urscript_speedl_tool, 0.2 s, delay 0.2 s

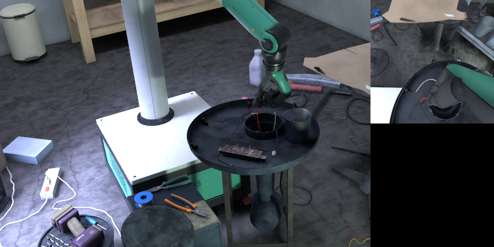R 160 783 1423, -61 76 23, 79 62 4, 0, tips 22 51 155, 26 66 156, 9 56 79. Camera 1303, -5 51 86, 99 11 0

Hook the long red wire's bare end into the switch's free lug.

speedl(in_tool([-0.013, -0.024, 0.027, 0.14, -0.13, -0.11]), a=5)
rq_move(255)
set_thumb([0.000, 0.000, 0.000])
set_index([0.000, 0.000, 0.000])
set_middle([0.000, 0.000, 0.000])
